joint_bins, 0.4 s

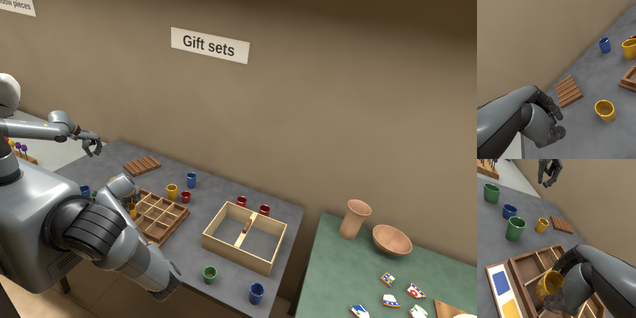R joints 18 24 -57 126 5 -85 42, 424 35 924, -1 0 -100, 89 46 -1, 44, tips 17 15 124, 26 75 125, 6 75 124, -13 42 58. L joints 25 94 -40 118 66 -40 34, 564 365 1000, 1 1 -100, -98 19 -1, 11, tips 17 -33 123, 25 -60 125, 6 -60 125, -13 -40 66. Torso joints 706. Base. Camera -206 -624 1737, 80 27 -53, 39 -91 12

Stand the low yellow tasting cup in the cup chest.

125 130 127 122 126 138 128 75 128 129 128 128 128 128 128 128 128 128 128 127 128 128 128 128 128 128 128 28 128 128 128 128 128 128 128 128 128 128 128 128 128 128 128 128
